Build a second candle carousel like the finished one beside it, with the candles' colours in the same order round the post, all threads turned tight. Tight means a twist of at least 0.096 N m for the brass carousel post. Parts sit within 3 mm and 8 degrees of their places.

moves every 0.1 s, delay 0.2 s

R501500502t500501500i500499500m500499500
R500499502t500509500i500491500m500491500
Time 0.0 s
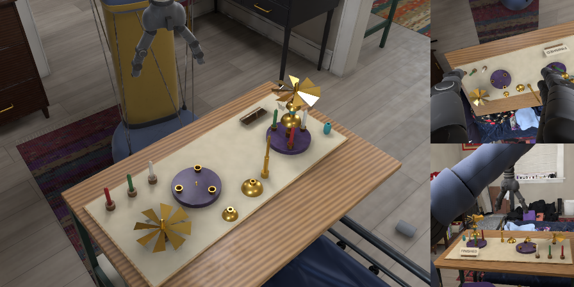C544 R468665499501600500591499540153t500408677i515590678m485590678e367550530

R500498501t500512500i500488500m500488500
R500498501t500511499i500489499m500489499
Rt500508499i500490499m500490499
Rt500507500i500489500m500489500
Rt500506500i500488500m500488500
Rt500506500i500488500m500488500
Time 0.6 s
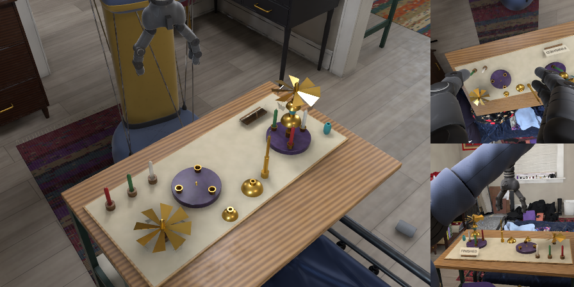C544 R468664499501600500591499540131t500422676i515575678m485575678e366550531

Rt500507500i500488500m500488500
R501500502t500508500i500488500m500488500
R501500503t500508500i500488500m500488500
Rt500509500i500488500m500488500
Rt500509500i500495500m500495500
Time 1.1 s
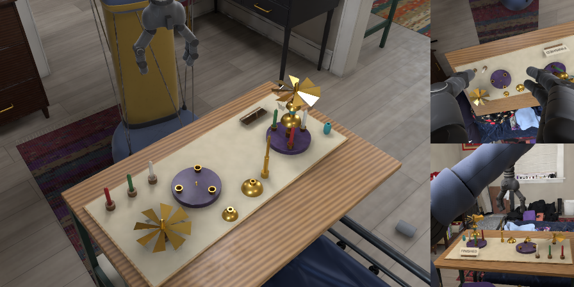C544 R468664499501600500591499540102t500433677i515557678m485557678e366550531

Rt500510500i500496500m500496500
Rt500510500i500498500m500498500
Rt500509500
Rt500503500i500495500m500495500
Ri500499500m500499500 B503503499
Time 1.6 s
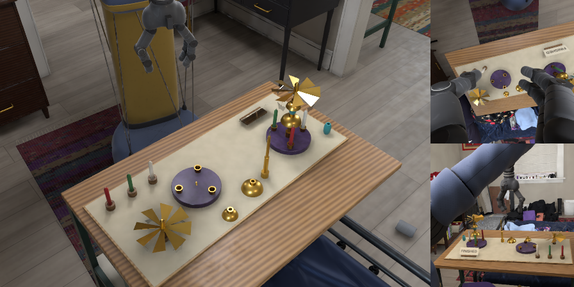C544 R468664499501600500591499540078t500447677i515547678m485547678e366550531

Rt500504500i500497500m500497500 B510509497
Rt500502500i500501500m500501500 B519518494
Rt500502500 B528526492
B535532491
R502501501i500501500m500501500 B540536489
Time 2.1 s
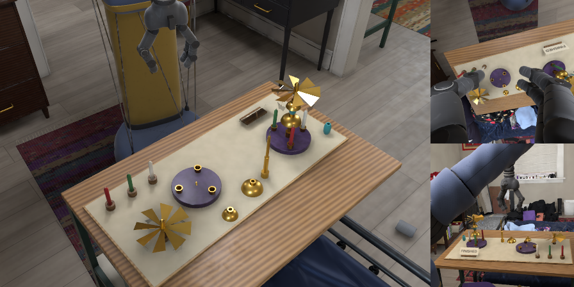C544 R471664497501600500592499540069t500453677i515544678m485544678e371550529

B543539488
B544540488
B543539488
B540536489
B534531491
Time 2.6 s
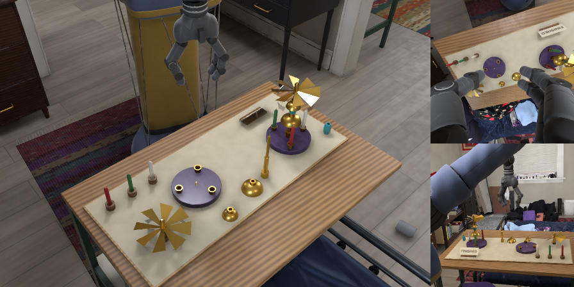C544 R491664483501600500593499536070t500453677i515545678m485545678e391550519

B527525493
B518517495
B508507499
hold
hold
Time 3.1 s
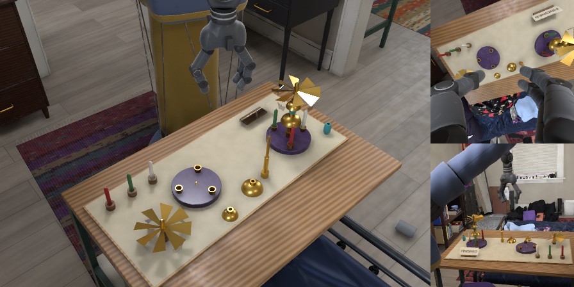C544 R506663473500600499595500533070t500453677i515545678m485545678e405550511

hold
hold
hold
hold
hold
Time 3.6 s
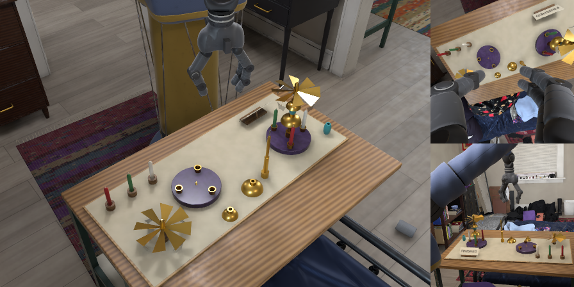C544 R505664472501600500595499533070t500453677i515545678m485545678e405551510

hold
hold
R505499498500495500500t500502500i500498500m500498500
R512497498501489500500t500510500i500490500m500490500
R520503498502481499500t500512500i500488500m500488500
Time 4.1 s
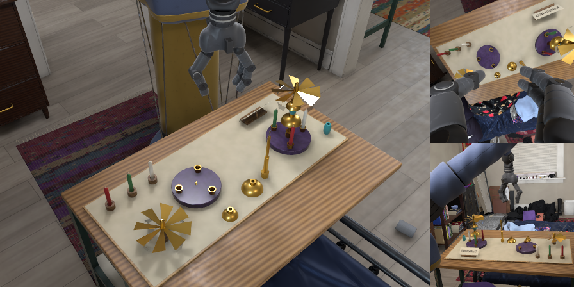C544 R505664472501600500595499533070t500453677i515545678m485545678e405551510

R526511498502473499500t500512500i500488500m500488500
R527516497502467499500t500513500i500488500m500488500e534495500
R526517498502464499500t500503499i500498499m500498499e536494501
R524518499502463499500t500511497i500492498m500492498e536495501
R523519499502462499500t500504500i500495500m500495500e538496502
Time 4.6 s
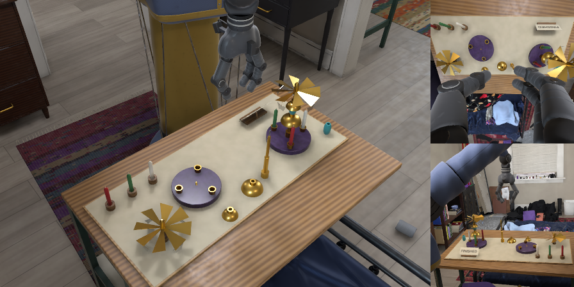C544 R516666471501600503573497568042t500467677i515531678m485531678e417550509

R521520498502462500500t500509498i500493499m500493499e535506497
R521520498502462500500t500499501i500500501m500500501e535510496
R520522499502462501500t500504499i500497499m500497499e536509498
R520523500502462501500t500511497i500491498m500491498e537512498
R520524499502462501500t500501500i500499500m500499500e539509501
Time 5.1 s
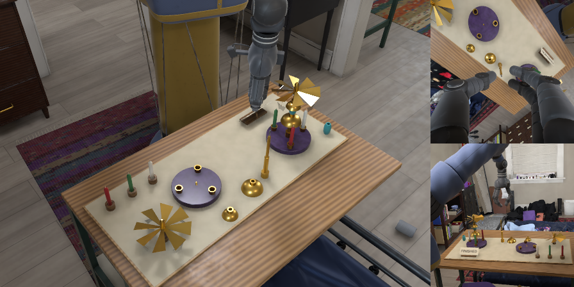C544 R529676471497600507510494599025t500477675i515524677m485524677e436553507

R519527499501464501500t500495502i500503501m500503501e538510501
R516527500501470501500i500505502m500505502e530515498
R511526500500477501500e524513499
R505523499500486501500
R502517499500493500500
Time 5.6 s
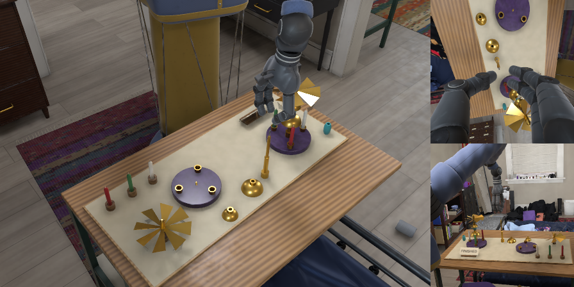C544 R540689472490599506447490584025t500476676i515523677m485523677e454561506

R499510499
hold
hold
hold
R500502499
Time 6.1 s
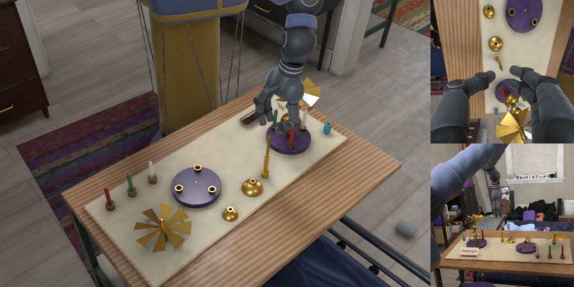C544 R541696472488599504435489576027t500475676i515524678m485524678e457564505

hold
R499503497
R499503496
R499503497
hold
hold
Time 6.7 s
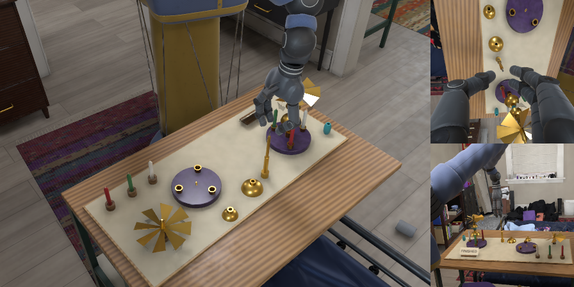C544 R541696471488599504436489576027t500475676i515524678m485524678e458564505

R500511500e502509496
R500522501e500522490
R499534500e503526490
R499540499
R500543500
R500543500t500503500i500496500m500496500
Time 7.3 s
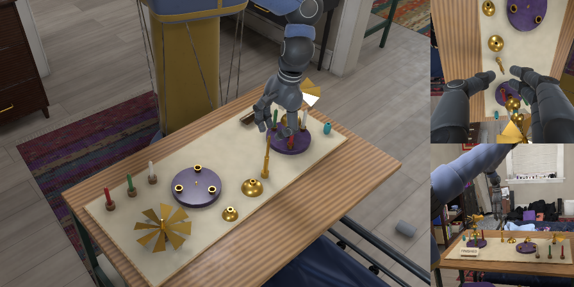C544 R541704472488599504436489576027t500475676i515524678m485524678e457573501

R499539500t500504499i500497499m500497499
R499533499t500503500i500497500m500497500
R499525498t500506499i500496499m500496499
R499518499t500499500i500501500m500501500e503512498
R499510500t500499500i500500501m500500501e502507499
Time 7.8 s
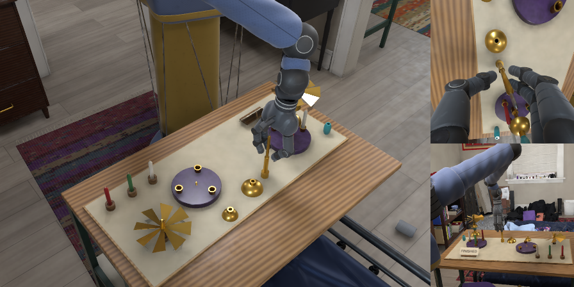C544 R542726472488599504436489576020t500478676i515521678m485521678e460588497

Rt500498501i500501501m500501501e502502500
hold
Rt500503501i500496500m500496500
Rt500505500i500494500m500494500
Rt500506500
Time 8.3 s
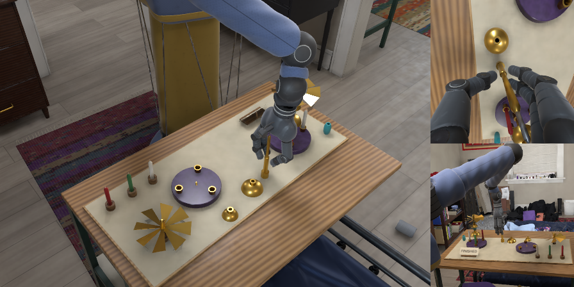C544 R541729472488599504436489576020t500478677i515521678m485521678e459591496

Rt500506500i500494500m500494500
Rt500505500i500494500m500494500
Rt500501500i500499500m500494500
Rt500500499m500494499
Rt500506498i500494498m500497499
